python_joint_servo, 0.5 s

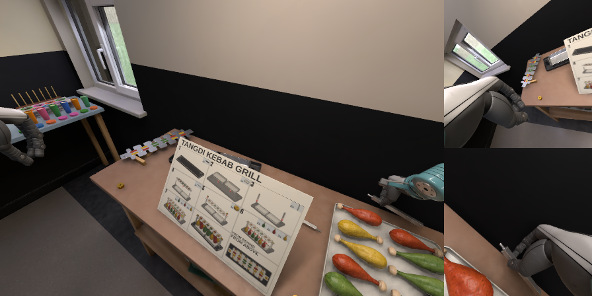R joints 20 74 -22 87 46 -56 54, 475 -595 59, 0 0 -100, 78 -63 -1, 0, tips 17 36 124, 18 57 125, 6 45 63. L joints 65 60 -20 111 65 -103 29, 491 370 323, 0 0 -100, -100 0 0, 10, tips 15 -35 125, 21 -59 125, 4 -59 125. Torso joints 311. Base. Head -6 36. Camera 154 -9 562, 80 -8 -59, -10 -99 0
right.servo_j([0.348, 1.298, -0.385, 1.521, 0.801, -0.972, 0.934])
right.gripper.move(0.000)
right.move_thumb(0.017, 0.036, 0.124)
right.move_index(0.018, 0.057, 0.125)
right.move_middle(0.006, 0.045, 0.063)
left.servo_j([1.134, 1.044, -0.357, 1.939, 1.129, -1.790, 0.509])
left.gripper.move(0.010)
left.move_thumb(0.015, -0.035, 0.125)
left.move_index(0.021, -0.059, 0.125)
left.move_middle(0.004, -0.059, 0.125)
torso.move(0.311)
base.move(0.000, 0.000, 0.000)
head.move(-0.101, 0.635)

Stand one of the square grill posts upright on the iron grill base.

right.servo_j([0.385, 1.216, -0.318, 1.614, 0.878, -0.975, 1.059])
right.move_thumb(0.020, 0.052, 0.118)
right.move_index(0.019, 0.041, 0.119)
